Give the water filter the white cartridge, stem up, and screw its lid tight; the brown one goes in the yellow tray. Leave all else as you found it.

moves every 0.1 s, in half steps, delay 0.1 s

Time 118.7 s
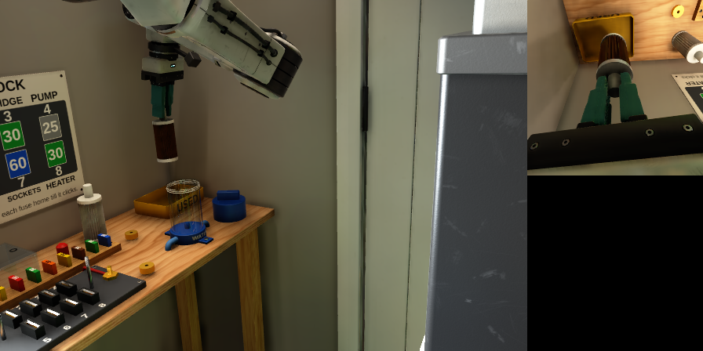C517 R436546519484598506462499407017e499514452

R495598515e472556482
R501580502e489542481
R503552500
R502526499
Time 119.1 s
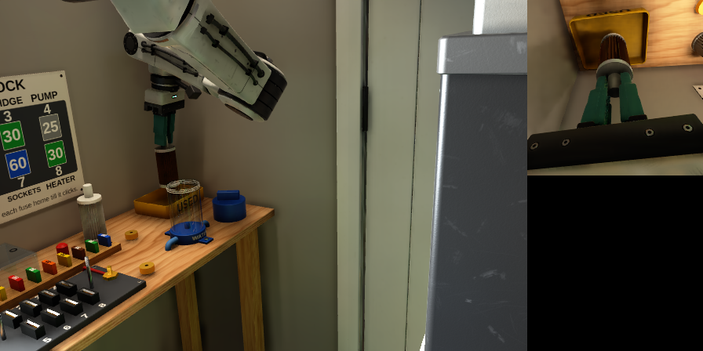C517 R436562521484598506462500407017e495523449

hold
hold
hold
R502514499
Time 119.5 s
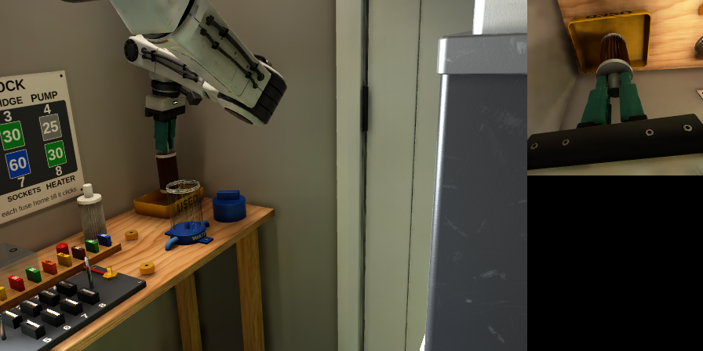C517 R436563521484598507462500407017e495523449

R502528499
R502540499
R500540500
R500534500
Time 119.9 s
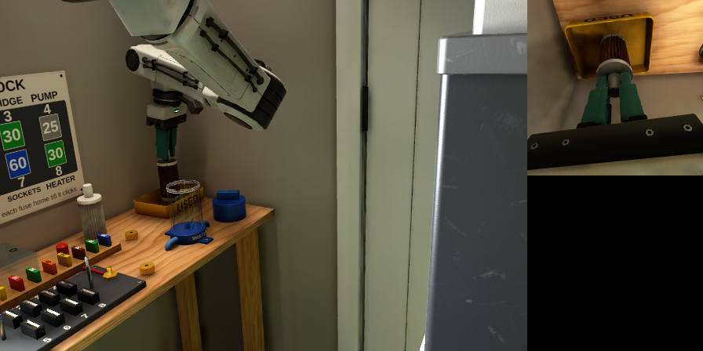C517 R436571521484598506462500407017e494526447

R500526500500500500525
R500514500
hold
hold
